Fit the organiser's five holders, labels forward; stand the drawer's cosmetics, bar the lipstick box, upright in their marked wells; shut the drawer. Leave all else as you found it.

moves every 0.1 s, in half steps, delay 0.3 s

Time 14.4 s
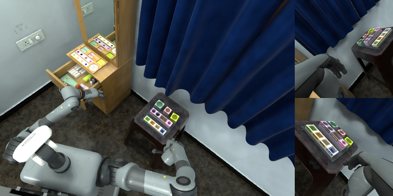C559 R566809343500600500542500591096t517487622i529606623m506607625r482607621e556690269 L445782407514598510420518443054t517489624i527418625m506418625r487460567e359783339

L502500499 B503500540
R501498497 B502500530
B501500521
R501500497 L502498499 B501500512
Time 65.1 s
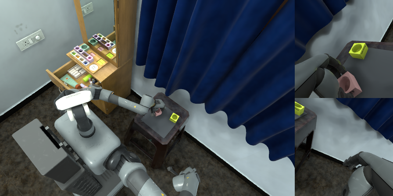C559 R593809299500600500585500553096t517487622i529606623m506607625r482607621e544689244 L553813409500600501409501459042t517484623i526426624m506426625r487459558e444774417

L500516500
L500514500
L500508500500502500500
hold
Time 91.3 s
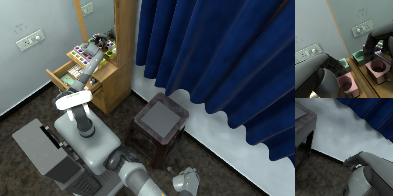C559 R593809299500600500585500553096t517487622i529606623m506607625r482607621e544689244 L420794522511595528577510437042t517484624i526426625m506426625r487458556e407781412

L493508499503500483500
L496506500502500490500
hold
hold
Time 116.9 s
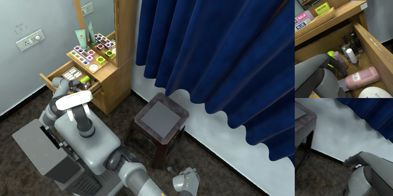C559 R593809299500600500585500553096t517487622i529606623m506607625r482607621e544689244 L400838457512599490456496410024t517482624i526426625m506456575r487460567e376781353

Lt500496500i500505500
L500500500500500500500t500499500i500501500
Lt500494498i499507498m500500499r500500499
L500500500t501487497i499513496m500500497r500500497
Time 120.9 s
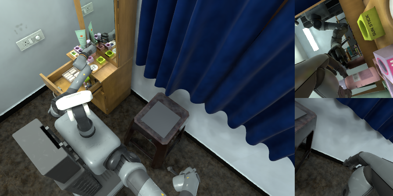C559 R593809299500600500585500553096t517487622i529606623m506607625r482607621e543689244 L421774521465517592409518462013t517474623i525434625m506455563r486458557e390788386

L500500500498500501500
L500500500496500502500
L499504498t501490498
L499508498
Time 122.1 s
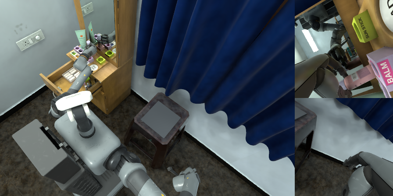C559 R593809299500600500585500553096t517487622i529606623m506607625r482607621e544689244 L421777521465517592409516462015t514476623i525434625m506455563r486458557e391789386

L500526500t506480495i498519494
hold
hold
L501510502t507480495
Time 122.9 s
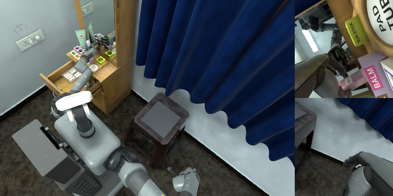C559 R593809299500600500585500553096t517487622i529606623m506607625r482607621e543689244 L421780521465517592409517462014t515476624i525434625m506455563r486458557e392789385

L500476500
L499478498
L500480500
L500488500
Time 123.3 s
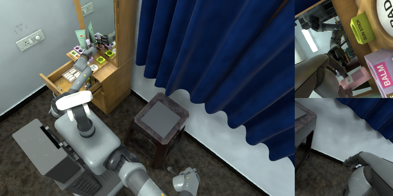C559 R593809299500600500585500553096t517487622i529606623m506607625r482607621e543689244 L421776521465518592409516462015t517476624i525434625m506455563r486458557e390788386

hold
hold
L500500500503500510500
L502502499504498518500
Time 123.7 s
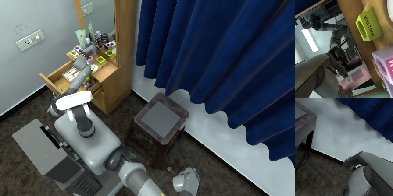C559 R593809299500600500585500553096t517487622i529606623m506607625r482607621e543689244 L421774521465518592409516462015t517476624i525434625m506455563r486458557e388787387

L504504500504498522500
L506504499504500522500
L504506498
L499510498502500504500
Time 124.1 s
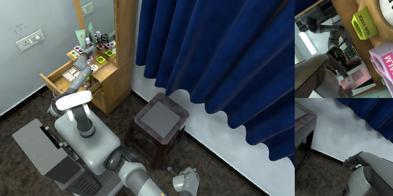C559 R593809299500600500585500553096t517487622i529606623m506607625r482607621e543689244 L421774521463513592408509462015t517476624i525434625m506455563r486458557e389787387

L500512500
L500512500
L500516500
L500520500
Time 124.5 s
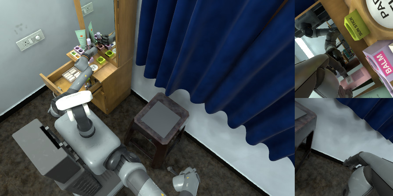C559 R593809299500600500585500553096t517487622i529606623m506607625r482607621e543689244 L422776521462508592408502462015t517476624i525434625m506455563r486458557e389787387

L500520500t503480494
L500518500
L500518500
L500516500
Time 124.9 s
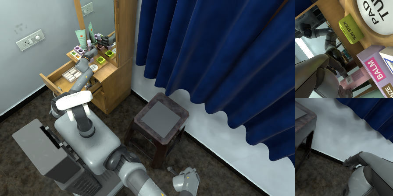C559 R593809299500600500585500553096t517487622i529606623m506607625r482607621e543689244 L422780521462508592408502462015t517476624i525434625m506455563r486458557e392789385

L500510500
hold
hold
hold
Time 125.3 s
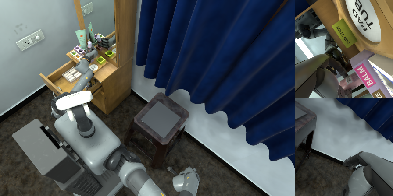C559 R593809299500600500585500553096t517487622i529606623m506607625r482607621e543689244 L422783521462508592408502462014t516475623i525434625m506455563r486458557e393790384

Lt502490498i499510497
Lt501500500i500501500
Lt500501500i500499500
Lt500501500i500499500
Lt500502500i500498500
Lt500503500i500497500
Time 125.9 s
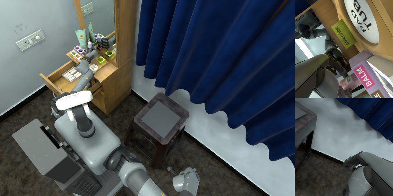C559 R593809299500600500585500553096t517487622i529606623m506607625r482607621e543689244 L422783521462508592408502462017t516477624i525432626m506455563r486458557e394790384

Lt500505500i500494500m500501504r500501504
Lm500500506r500501505
Lt500501500i500498499m500499507r500501505
Lt501500500m500500506r500501505
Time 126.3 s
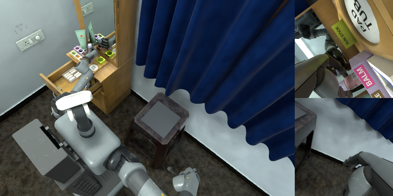C559 R593809299500600500585500553096t517487622i529606623m506607625r482607621e543689244 L422783521462508592408502462020t516479624i526430626m506455563r486458557e394790384

Lm500500505r500501505
Lm500501504
hold
Lr500500501
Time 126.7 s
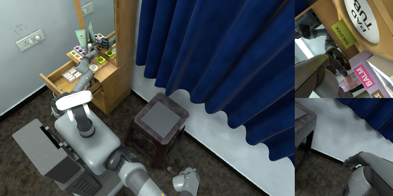C559 R593809299500600500585500553096t517487622i529606623m506607625r482607621e543689244 L422783521462508592408502462023t517481623i526427625m506456571r487459563e394790384

hold
L504492494t500506500i501494500
L506478481t500511500i501488500
L510466471497500499500t500516500i502483500e487496486
L510462466495500498500t500515500i502485500e479492488
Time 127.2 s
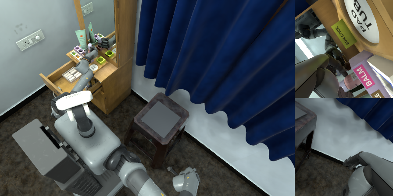C559 R593809299500600500585500553096t517487622i529606623m506607625r482607621e543689244 L422783521462508592408502462023t517481623i526427625m506456574r487460566e394790384

L507464461486498494500e460482491
L496476451477498489500
L486490444471498485500
L477506440465498484500
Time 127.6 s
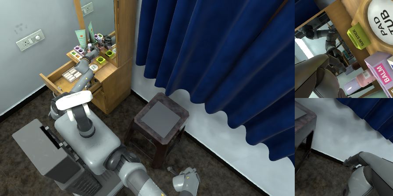C559 R593809299500600500585500553096t517487622i529606623m506607625r482607621e544689244 L424775513462514591408502461050t517499624i528408625m506456574r487460566e388788382

L472518438463498485500
L472526438465500484500
L472532438465500484500
L472536438465498484500
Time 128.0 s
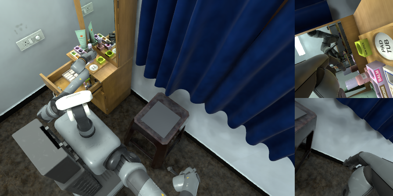C559 R593809299500600500585500553096t517487622i529606623m506607625r482607621e544689244 L419777500463540584409503459052t517501624i528407625m506456574r487460566e374780376

L472540438466498485500
L474542439464498486500
L476544438463498485500e477474462
L479546439465498484500e482478464
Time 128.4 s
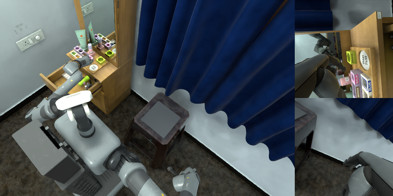C559 R593809299500600500585500553096t517487622i529606623m506607625r482607621e544689244 L414784487468561572409503458052t517501624i528407625m506456574r487460566e367774369

L480548441465498484500
L481548443465498484500
L482550444463498485500
L482550446463498485500
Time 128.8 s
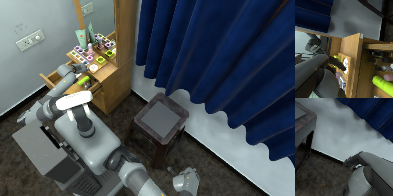C559 R593809299500600500585500553096t517487622i529606623m506607625r482607621e543689244 L409796471477583550411502455052t517501624i528407625m506456574r487460566e360767359

L482550449465498484500
L482552451465498484500
L482554453463498485500
L482552458463498485500
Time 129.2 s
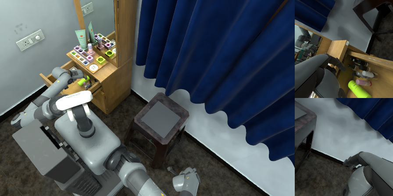C559 R593809299500600500585500553096t517487622i529606623m506607625r482607621e543689244 L406806460486595529411501454052t517501624i528407625m506456574r487460566e358763355

L481552462466498485500
L481550467468498485500
L485544474471498485500
L490534480477498489500
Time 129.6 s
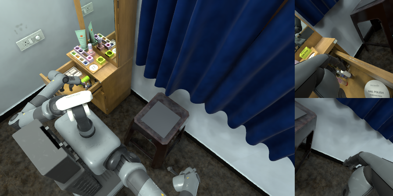C559 R593809299500600500585500553096t517487622i529606623m506607625r482607621e543689244 L402820448499600500412499452052t517501624i528407625m506456574r487460566e357760354

L497520488486500494500
L498508496
L500502500498500501500
L500500500
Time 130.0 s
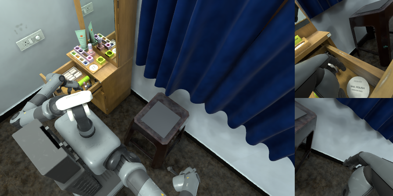C559 R593809299500600500585500553096t517487622i529606623m506607625r482607621e543689244 L400827443507598484413498451052t517501624i528407625m506456574r487460566e357762356

hold
L500506496
L500518491500498500500
L501528488
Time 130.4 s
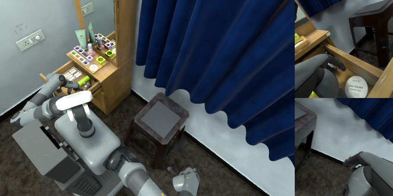C559 R593809299500600500585500553096t517487622i529606623m506607625r482607621e543689244 L400827443507598482413498451052t517501624i528407625m506456574r487460566e357762357

L502532490
L503530492
L502524495
L503516496
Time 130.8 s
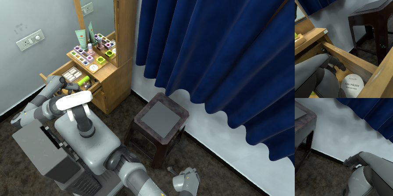C559 R593809299500600500585500553096t517487622i529606623m506607625r482607621e543689244 L400833440508598482413498450052t517501624i528407625m506456574r487460566e358763355

hold
hold
hold
Lt500495500i500506500
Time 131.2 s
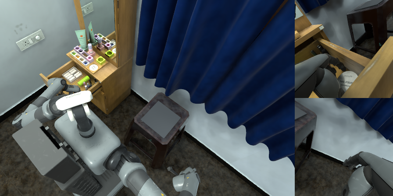C559 R593809299500600500585500553096t517487622i529606623m506607625r482607621e543689244 L400836439508598482413498450052t517501624i528407625m506456574r487460566e359764355

hold
Lt500495500i500506500
Lt500495500i500506500
Lt500495500i500506500
Lt500495500i500506500
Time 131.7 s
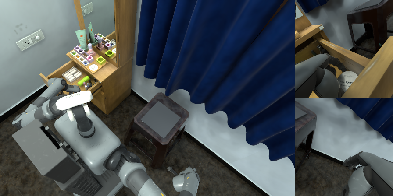C559 R593809299500600500585500553096t517487622i529606623m506607625r482607621e543689244 L400836439507598482413498450045t517496624i527413625m506456574r487460566e359764355

Lt500499500i500503500
Lt500493500i499507500m500500499r500500499
Lt501488500i499512499m500500497r500500497
Lt501486500i499513499
Lt501486500i499514499m500500497r500500497
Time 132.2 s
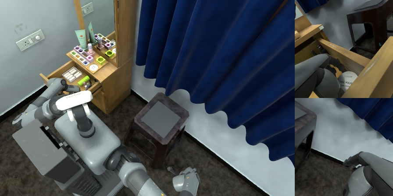C559 R593809299500600500585500553096t517487622i529606623m506607625r482607621e543689244 L400836439507598482413498450041t517494623i527416625m506456574r487460566e359764355

Lm500500497r500500497
L499494507m500500497
L497482517t502486500m500500497r500500497
L498462528500504500500
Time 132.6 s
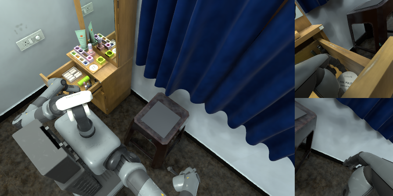C559 R593809299500600500585500553096t517487622i529606623m506607625r482607621e543689244 L400836439507598482413498450040t516493624i527418625m506456571r487460563e359764355

L499442538500506500500m500500497r500500497
L503426543500508500500
L511416541500512500500
L519412544500514500500t503486499m500500497r500499498
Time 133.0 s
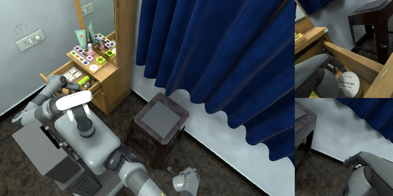C559 R593809299500600500585500553096t517487622i529606623m506607625r482607621e543689244 L400828445507598482412498452040t516493624i527418625m506456567r487460560e358763360

L528416548500512500500
L535424554499510498500
L540430558497510499500m500499499r500498499
L543436566500510500500
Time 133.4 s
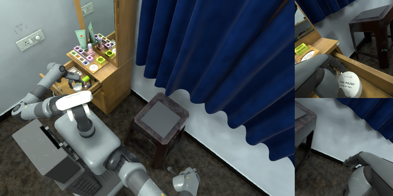C559 R593809299500600500585500553096t517487622i529606623m506607625r482607621e543689244 L404810455505598482408498460040t516493624i527418625m506456564r487459557e355759372

L546444571500510500500
L550454574500508500500
L551466577500508500500
L551482577502508499500
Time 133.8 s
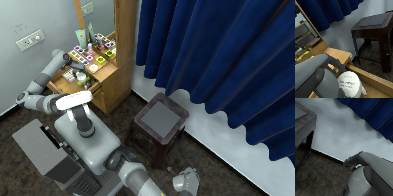C559 R593809299500600500585500553096t517487622i529606623m506607625r482607621e543689244 L413796470504598480405497468040t516493624i527418625m506455563r486457556e358756390

L548498575502506499500
L539514561502504499500
L527524540502504499500
L515522522
